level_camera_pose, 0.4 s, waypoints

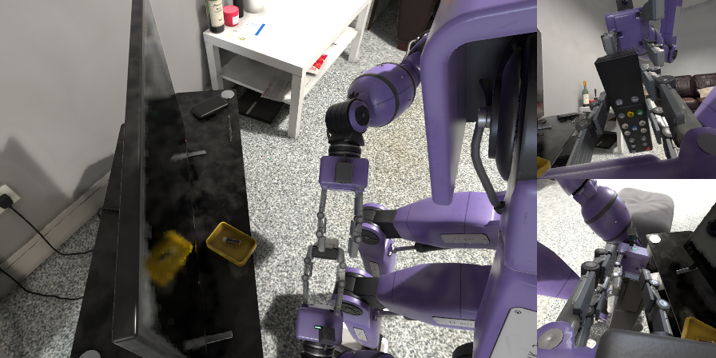R 140 568 272, -9 54 -84, -98 12 18, 45. L 129 647 276, 12 -41 91, 97 -15 -19, 49. Camera 801, 1 80 60, 100 -1 0
R535642318491554416402512518045 L532662319512459591597485481049

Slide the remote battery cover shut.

R534638317492557418403514519046 L531660318511456589597486481040
